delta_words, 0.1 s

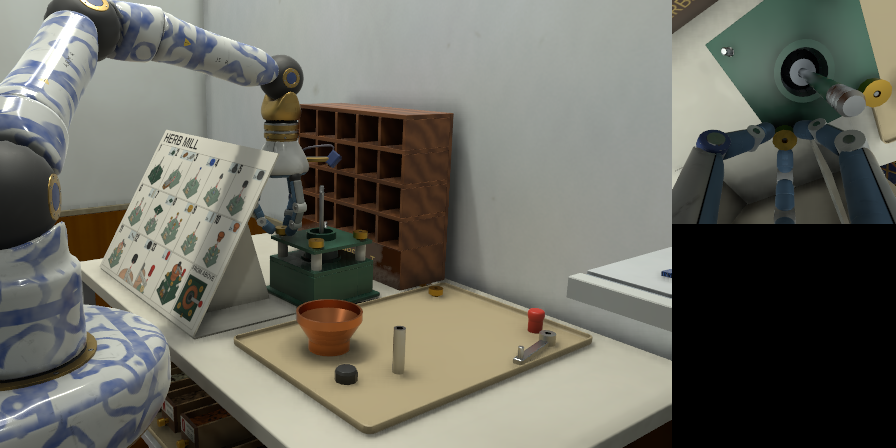R -89 275 1131, 1 100 -1, -36 0 -93, 24, tips 0 -19 146, 18 9 146, -16 11 146. Base. Camera 1219, 0 23 97, 100 -1 0

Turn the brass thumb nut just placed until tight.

R up 3 tipnear 1 ccw 22 tipright 1 close 1t500501500i500499499m501500499 B500500500
